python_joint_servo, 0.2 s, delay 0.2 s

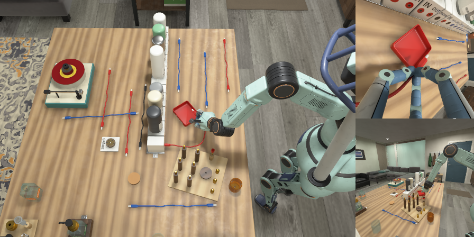R joints -46 48 104 80 -42 27, 488 321 87, 70 -15 -70, 17 -92 36, 0, tips 0 -6 145, 3 4 143, -7 8 146. Torso joints 285. Base. Camera -39 936 1469, 37 -34 -87, -68 -74 0
arm.servo_j([-0.802, 0.837, 1.824, 1.403, -0.742, 0.466])
arm.gripper.move(0.000)
arm.move_thumb(0.000, -0.006, 0.145)
arm.move_index(0.003, 0.004, 0.143)
arm.move_middle(-0.007, 0.008, 0.146)
torso.move(0.285)
base.move(0.000, 0.000, 0.000)

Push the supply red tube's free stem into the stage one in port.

arm.servo_j([-0.703, 0.818, 1.881, 0.818, -0.596, 0.614])
arm.move_thumb(0.000, 0.006, 0.137)
arm.move_index(-0.001, -0.001, 0.139)
arm.move_middle(0.008, -0.004, 0.134)
